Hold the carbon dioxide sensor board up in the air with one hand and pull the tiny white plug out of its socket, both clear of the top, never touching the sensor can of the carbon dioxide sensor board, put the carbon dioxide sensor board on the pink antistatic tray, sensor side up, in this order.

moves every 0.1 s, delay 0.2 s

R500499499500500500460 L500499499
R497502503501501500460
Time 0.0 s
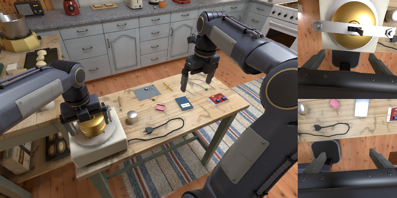C544 R546597371500600500591500542110e559538294 L447617336500600500591500542110e429540261

R492506509502501500460
R485513520504502501460
R477520532506504502460
R472526539507506502460
R469528543508506502460
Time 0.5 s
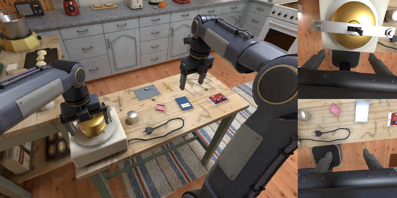C544 R540603380499600505592499539064e556539300 L447617336500600500591500542110e429540262

R468529545509506502464
R469528545509506502500
R468529546509506502500
R468529546509506503500
R468529546509506503500
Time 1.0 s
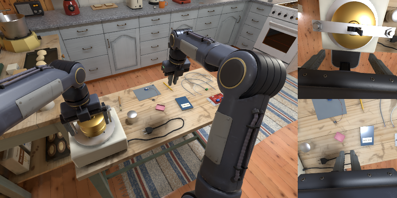C544 R526617401497598517596498529014e549545314 L447617336500600500591500542110e429540261

R469528545509507502500
R469528545509507502500
R469528546509506502500
R469529546509506502500
R469529545509506502500
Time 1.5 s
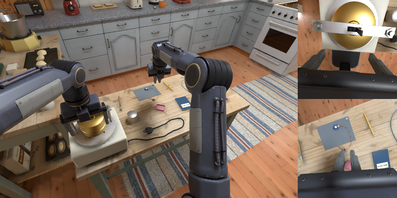C544 R510633425496595532598498517014e537558332 L447617335500600500591500542110e429540261

R473531541507505502500
R480535535506503502500
R488532524504502501500
R494525515
R498513507
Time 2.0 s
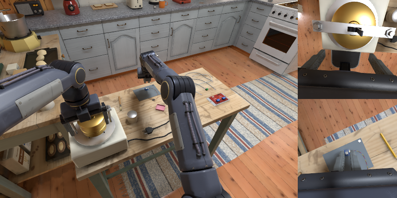C544 R497650446496591542600500509014e523582346 L447617335500600500591500542110e429540261

hold
hold
R500499499
hold
R500500499
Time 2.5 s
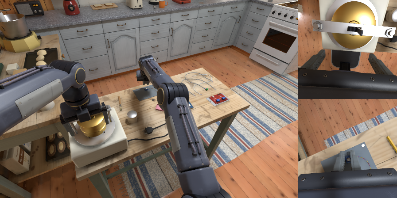C544 R495655450496590543600500509014e520591350 L447617335500600500591500542110e429540261

R500502500501496500500
R499506501502492500500
R499512502503492501500
R498515501502493501500
R499513500
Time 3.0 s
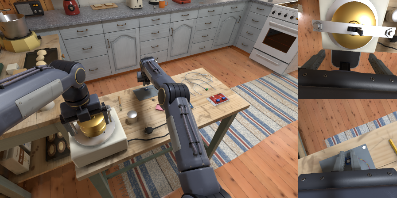C544 R495658450493589544599500516014e521592350 L447617335500600500591500542110e429540261

R499506499
hold
R500500498
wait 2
R501500495
R502500491
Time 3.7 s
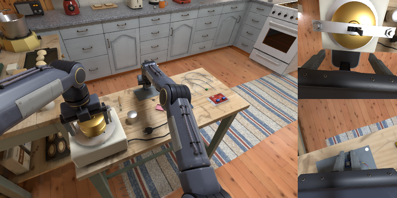C544 R495662451490589545598500520014e523593351 L447617335500600500591500542110e429540261

R503500485
R504500480
R505500477
R505500477
R505500476
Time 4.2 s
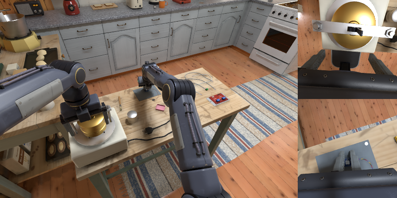C544 R496662446490588546598500520014e525585348 L447617335500600500591500542110e429540261

R505500477
R505500478
R504500479
R503500483
R502500488
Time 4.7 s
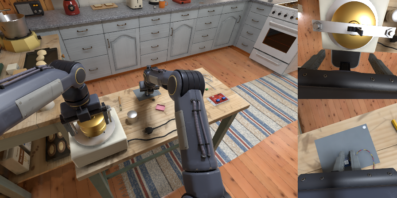C544 R498662435490588546598500520014e528573343 L447617335500600500591500542110e429540261

R501500494
hold
hold
hold
R500494500
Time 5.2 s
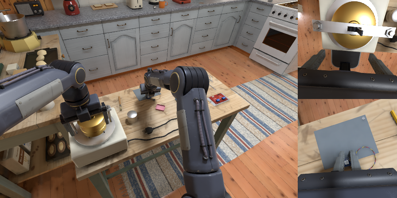C544 R499662430490589545598500520014e529569341 L447617335500600500591500542110e429540261

R499489500
R499485501
R499486500
R500490500
hold
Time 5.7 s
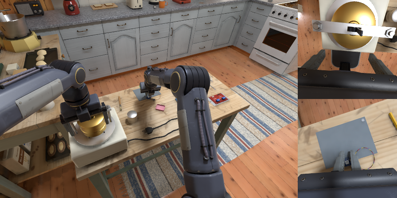C544 R499659431490589545598500520014e529568340 L447617335500600500591500542110e429540261

hold
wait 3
R500498498
hold
hold
hold
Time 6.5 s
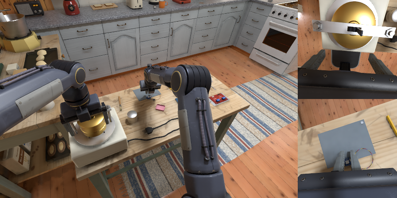C544 R499657431490589545598500520014e529567339 L447617335500600500591500542110e429540261

R499499499500493498522
R499499498499486496500
R499499496496475493500
R498498494495466490500
R499498494494461489500
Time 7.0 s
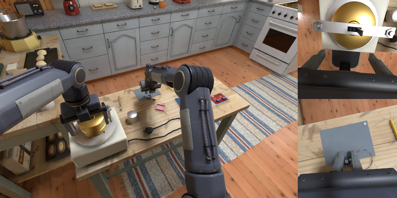C544 R499657430488590542594497534025e531568340 L447617335500600500591500542110e429540261

R498498494494458489500
R499499494494458488500
R500499493494457488500
R500498493494458488500 L499500498
R501498493494458488500
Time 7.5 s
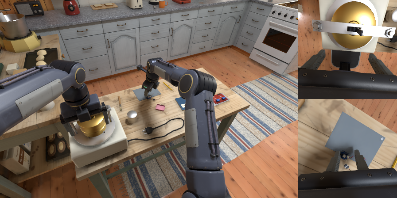C544 R498656427484597518539489592036e537579346 L447617335500600500591500542110e429540261

R500498493494459488500
R501498494495462489500
R501498496496470492500 L500499499
R501498497497480495500
R501499498499491497500
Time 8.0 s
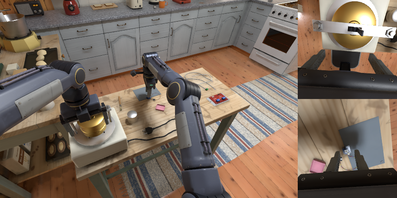C544 R499656425496600502474497596036e529588350 L447617335500600500591500542110e429540261

R500499498500497499500
hold
hold
R500505499
R500512499500501499500
R500516498
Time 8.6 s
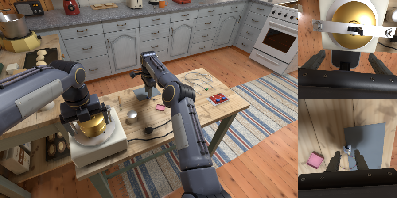C544 R499655425499600500462500592036e526592351 L447617335500600500591500542110e429540261

R500515498
R501511498
R500507498
R500502499
hold
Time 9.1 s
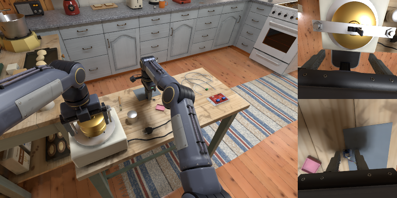C544 R499663425500600499462501593036e526595351 L447617335500600500591500542110e429540261

hold
R500499499500500500464
hold
hold
hold
hold
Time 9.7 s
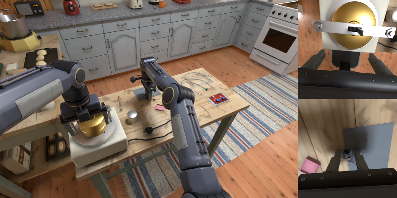C544 R499663425500600500462500593031e526595352 L447617335500600500591500542110e429540261

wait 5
R500499498
hold
hold
R501490497 L504492495500500500460
R501480495500502500500 L510484492502499499460
R503470492499509499500 L524474495507495493460
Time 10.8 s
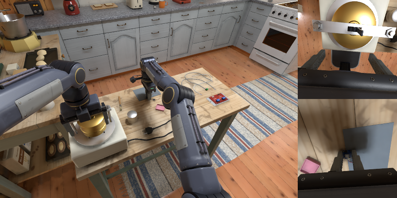C544 R499663425500600499462501593022e526595351 L447617335500600500591500542110e429540261

R505468489498517498500 L535470503513491487460
R507476489497525497500 L539475516518488482460
R509487488496530496500 L540484527522485478460
R509496489495531495500 L537493534522485477460
R509497489495532496500 L538497537523485477469
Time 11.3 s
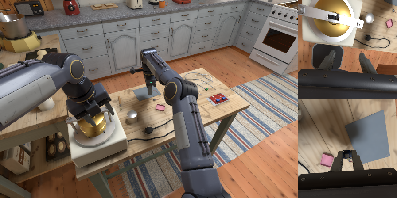C544 R502650421503600496490504599022e527587350 L463604339519596522581473552053e428537252

R508497489495533496500 L541507541523485478500
R509497489495532496500 L542516543521486480500
R508497489495532496500 L540526543518488483500
R508497489495532495500 L537533542515490485500
R508497489496532495500 L534538539512492488500
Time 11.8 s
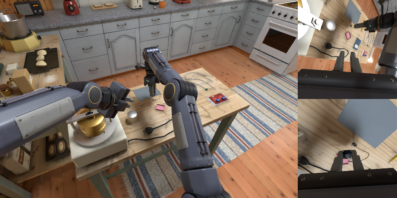C544 R506649416505599485548511587022e526588350 L484608360540568562547427549014e430537255

R508497489496533496500 L532541538511492489500
R508496488496533496500 L532542537511493490500
R507496489495532496500 L531541537510494491500
R506496489495533496500 L529541538509494492500
R506497489495532496500 L526536535508495493500
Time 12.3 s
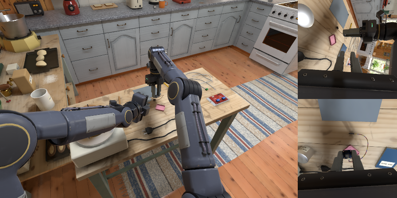C544 R510648411500597475589511544022e530587349 L502628381541545579524411538014e442550280

R506496489496532496500e514493499 L520525527505497496500
R506496490496532496500 L511514519
R506495490496532496500 L505506510
R506496491496529496500 L501503503
R504497493497522497500
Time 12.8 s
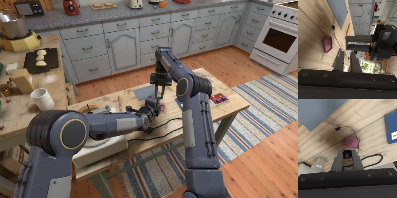C544 R514646405490595470598504480022e537581347 L513642396540535585515406531014e453570298

R503498495498515498500
R501499496499508499500
R500499498
hold
hold
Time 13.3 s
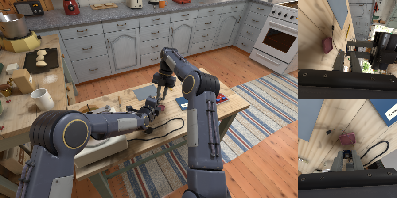C544 R516646404485594469590500457022e540578346 L513642396540535585515406531014e453571298

hold
hold
hold
L499498498
hold
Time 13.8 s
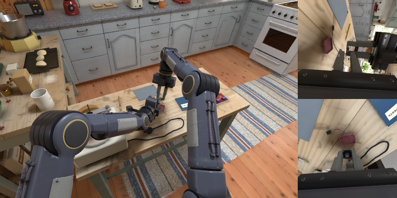C544 R516646404485594469590500457022e540578346 L513642396540535585515406531014e453571299

hold
hold
L501500502501500499500
L503501506
L504503508
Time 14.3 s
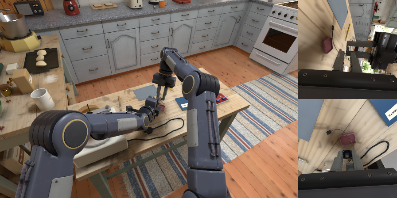C544 R516646404485594469590500457022e540578346 L513642396540535585515406531014e453570298

L505502508
L504502506
L502500504
hold
hold
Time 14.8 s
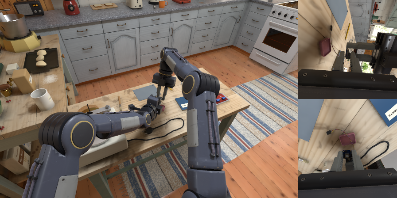C544 R516646404485594469590500457022e540578346 L515643400540534585514406531014e454574301

hold
L500499499500500500486
L500500499
hold
hold
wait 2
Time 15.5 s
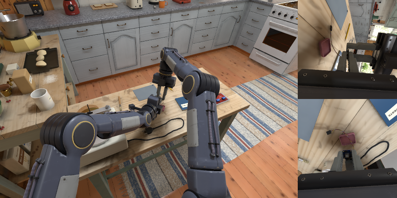C544 R516646404485594469590500457022e540578346 L515644401540534585514406531003e455575301

hold
hold
R500499498500500500510
R500499498500500500505
hold
hold
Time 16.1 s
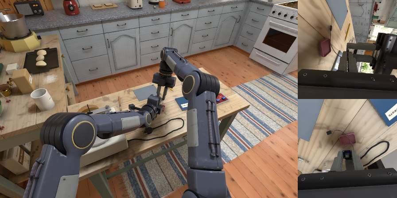C544 R516646404485594469590500457022e540578346 L515644401540534585514406531002e455575301

hold
hold
hold
R499500498
hold
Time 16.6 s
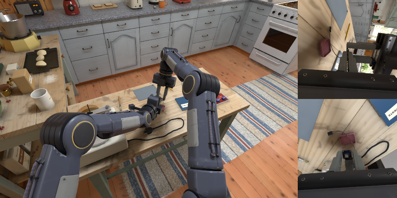C544 R516646404485594469590500457027e540578346 L515644401540534585514406531002e455575301

hold
R500499499
hold
hold
hold
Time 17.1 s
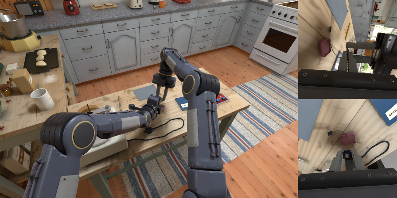C544 R516646404485594469590500457027e540578346 L515644401540534585514406531002e455575301

R499499498500500500473
hold
hold
hold
R500499499
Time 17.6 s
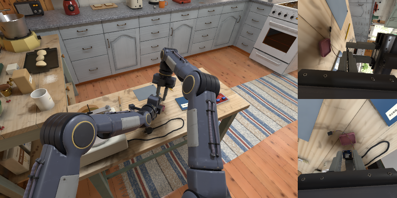C544 R515646404485594469590500457027e540578346 L515644401540534585514406531002e455575301

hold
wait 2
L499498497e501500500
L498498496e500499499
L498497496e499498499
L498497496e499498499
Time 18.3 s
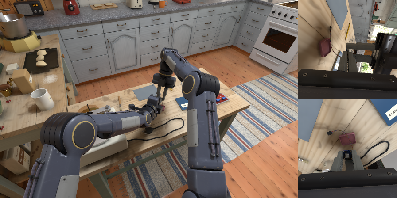C544 R515646404485594469590500457022e540578346 L515644400540534585514406531001e455574301

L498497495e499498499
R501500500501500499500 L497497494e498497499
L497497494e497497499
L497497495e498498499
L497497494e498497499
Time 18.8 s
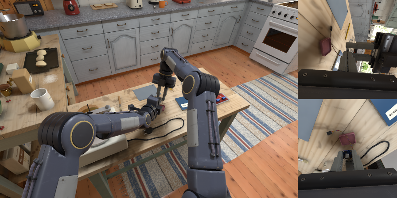C544 R516646404485594469590500457022e540578346 L514643399540534585514406531000e454573300

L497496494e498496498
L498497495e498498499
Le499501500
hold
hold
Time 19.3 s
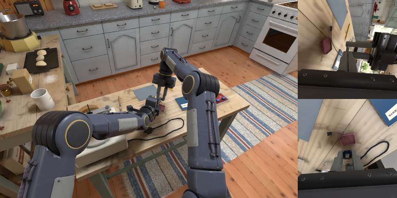C544 R516646404485594469590500457022e540578346 L513642397540534585514406531000e453571299

R503501501505499501500 L495501498497498499500
R507505504511497501500 L490504498492494497500
R514509508520495502500 L482509496484489495500
R517511511525493503500 L476513495477485494500
R515509509522494503500 L472513494474482493500
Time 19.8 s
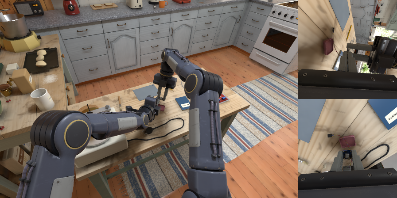C544 R517647405485596475591504459022e542575344 L511643397537537585511407536000e454570298

R510506506516496502500 L473512494473481492500
R504502503508498501500 L474511494473481492500e551508486
L476510495472481492500
L478509495472481493500
L483509496473481493500
